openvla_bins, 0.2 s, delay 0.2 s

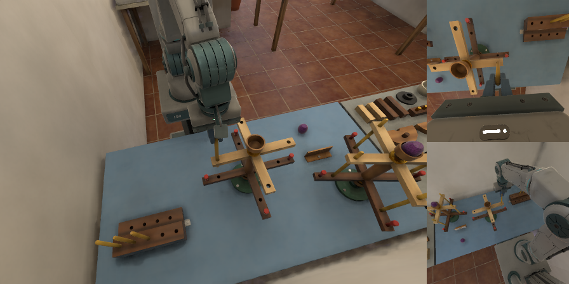R 7 -12 511, 5 54 84, -97 23 -9, 12. Base. Camera 799, -5 -53 -84

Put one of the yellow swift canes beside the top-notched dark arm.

129 140 146 128 128 128 23 128 128 128
